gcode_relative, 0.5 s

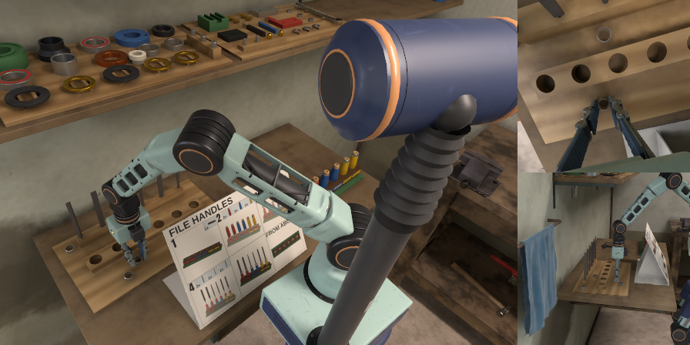R 471 324 35, 0 -1 -100, 12 -99 1, 24. Base. Camera -199 480 942, 57 -50 -65, -60 -80 9

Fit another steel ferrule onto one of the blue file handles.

G91 G1 X8.8 Y-21.9 Z36.2 A0.0 B0.0 C0.0 S0.2
